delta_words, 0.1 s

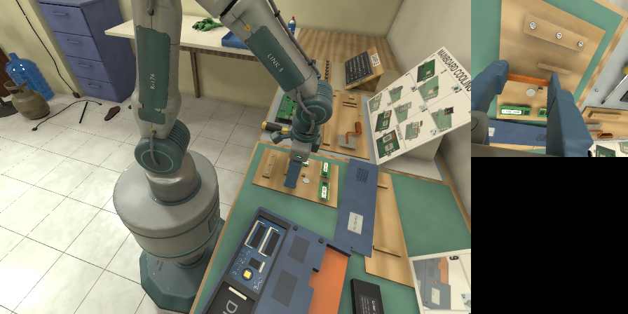R 191 501 456, 6 99 16, 33 -17 93, 68. Base. Camera 1360, 1 72 70, 100 -2 0

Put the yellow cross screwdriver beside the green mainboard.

R left 4 down 1 away 37 tipaway 1 close 6
